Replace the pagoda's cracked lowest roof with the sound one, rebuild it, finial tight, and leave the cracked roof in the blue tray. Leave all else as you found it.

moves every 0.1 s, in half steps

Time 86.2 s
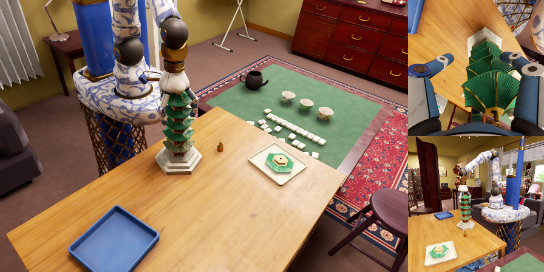C542 R484633426498600495543506590099t500447647i550528646m447530646e444530487

Rt500497500i497500501m502500501
R501500503t500497500i491496500m507497501
R503500505t500502500i485492499m513493500
R503500505t500508499i482490498m518490499
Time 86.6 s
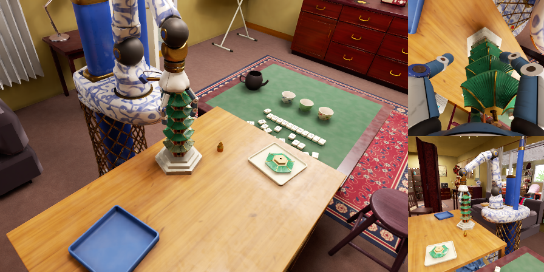C542 R484633427498600495543506590096t500447647i549526647m448527647e444530487

R503500505
R503500505t500505500i483493499
R503498505
R503498505
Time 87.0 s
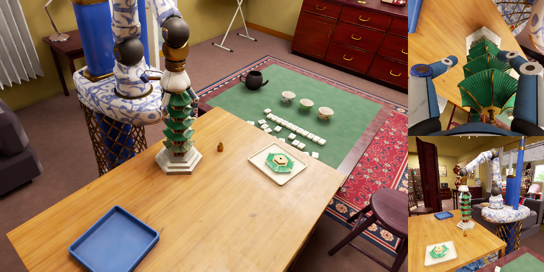C542 R485633428498600495543506590088t500454646i549522646m448524646e444530487

hold
hold
hold
R498490499508500496500
R499480497513500494500
